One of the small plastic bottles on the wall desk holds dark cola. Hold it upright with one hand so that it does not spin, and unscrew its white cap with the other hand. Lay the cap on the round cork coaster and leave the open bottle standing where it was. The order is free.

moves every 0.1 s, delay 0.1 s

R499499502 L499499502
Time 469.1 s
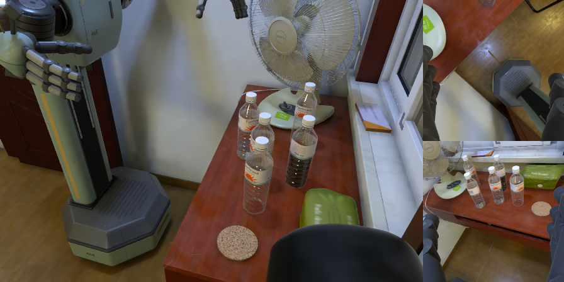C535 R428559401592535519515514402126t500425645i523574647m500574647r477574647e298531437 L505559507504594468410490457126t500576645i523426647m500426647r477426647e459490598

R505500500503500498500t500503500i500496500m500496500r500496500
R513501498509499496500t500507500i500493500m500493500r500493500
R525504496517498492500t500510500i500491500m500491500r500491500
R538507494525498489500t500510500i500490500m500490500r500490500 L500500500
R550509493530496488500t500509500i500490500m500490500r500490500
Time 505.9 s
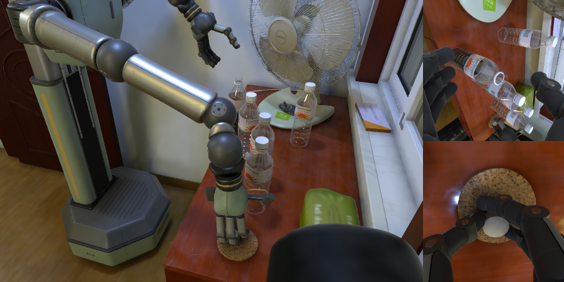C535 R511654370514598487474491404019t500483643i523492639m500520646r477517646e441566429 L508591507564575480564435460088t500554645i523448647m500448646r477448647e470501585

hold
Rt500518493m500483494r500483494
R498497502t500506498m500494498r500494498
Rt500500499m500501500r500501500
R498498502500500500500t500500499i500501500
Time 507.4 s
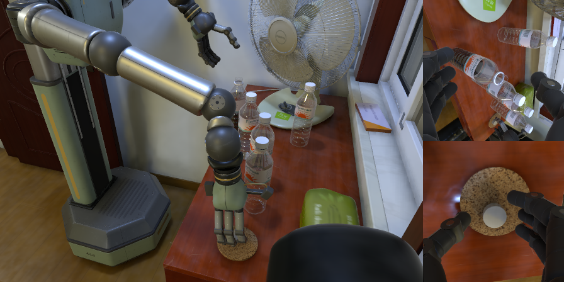C535 R510648370516597485471490405061t500461645i523531647m500539647r477537647e434555420 L508591507564575480564435460088t500554645i523448647m500448646r477448647e470501585

R486459508496504495500t500488500i500515500m500512500r500512500
R482454513495504495500t500488500i500513500m500511500r500511500
R480453523496502494500t500492500m500506500r500507500
R480457533497498493500t500497500
R483464543498492494500m500499500
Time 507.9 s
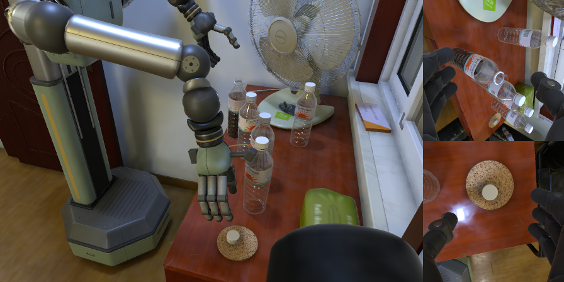C535 R502625377525594476464486408090t500446645i523551647m500554647r477551647e410538404 L507591507564575480564435460088t500554645i523448647m500448646r477448647e470501585

R488471553499488495500m500498500
R495477558500486495500
R499480558501485495500
R503481560502484495500
R506482559503484495500
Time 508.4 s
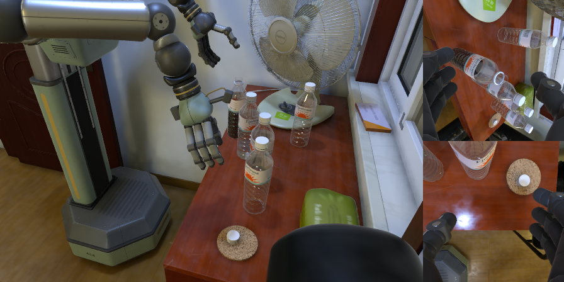C535 R498611406541590483486488402088t500446645i523552647m500552647r477552647e399534400 L508591507564575480564435460088t500554645i523448647m500448646r477448647e470501585

R508483558503485495500
R510483558503485495500
R512485558504485495500
R512486559505484495500
R511487557505485495500e513495507
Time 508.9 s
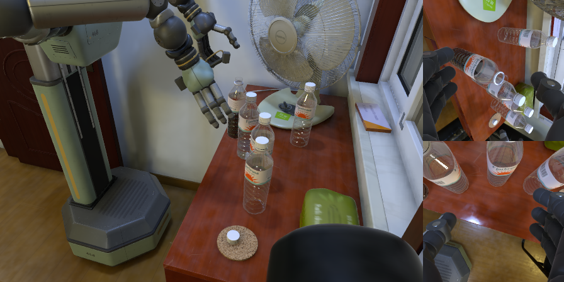C535 R504602437552586502513494401088t500446645i523552647m500552647r477552647e403532402 L508591507564575480564435460088t500554645i523448647m500448646r477448647e470501585

R511487559504485494500e515494508
R509488559504485494500e516497508
R506489557504485495500
R503490549504487496500
R500492541503489497500
